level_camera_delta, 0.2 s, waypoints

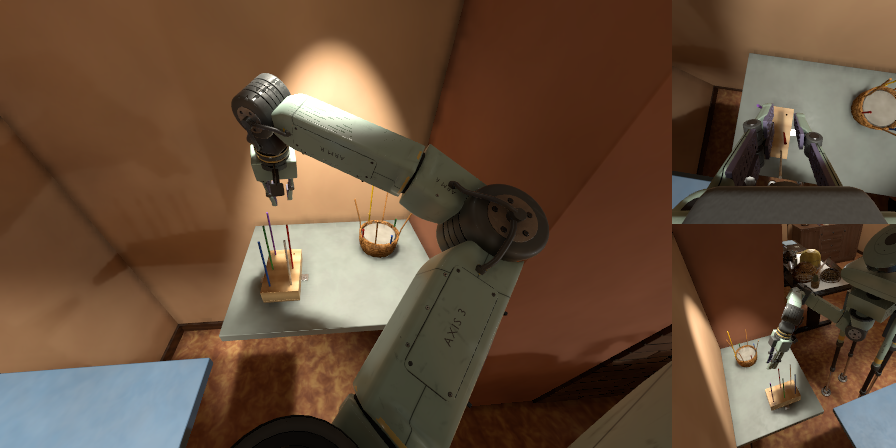R -137 290 488, -11 89 45, 98 1 22, 26. Base. Head -24 38. Camera 576, 0 62 79, 100 0 0

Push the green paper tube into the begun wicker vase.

R472512481499495501500 B500500500
